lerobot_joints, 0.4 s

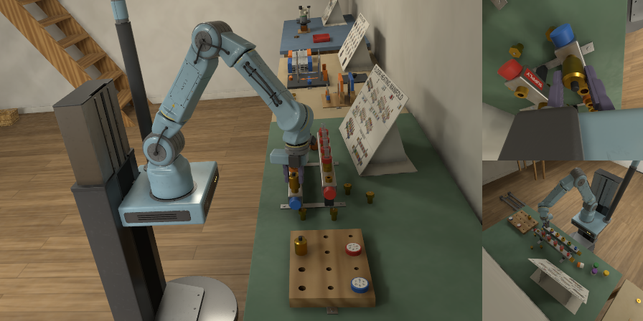R joints 8 29 -17 108 -2 52 59, 505 -169 940, 0 0 -100, -97 24 0, 30. Torso joints 488. Base. Camera 538 -1336 1591, -15 89 -44, 99 11 -11
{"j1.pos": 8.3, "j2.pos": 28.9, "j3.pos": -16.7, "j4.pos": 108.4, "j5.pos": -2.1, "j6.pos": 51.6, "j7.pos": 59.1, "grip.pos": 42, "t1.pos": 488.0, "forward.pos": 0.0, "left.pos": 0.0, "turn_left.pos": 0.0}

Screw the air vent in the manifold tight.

{"j1.pos": -0.5, "j2.pos": 31.2, "j3.pos": -30.9, "j4.pos": 108.8, "j5.pos": 7.4, "j6.pos": 54.3, "j7.pos": 98.6, "grip.pos": 1, "t1.pos": 487.9, "forward.pos": 0.0, "left.pos": 0.0, "turn_left.pos": 0.0}
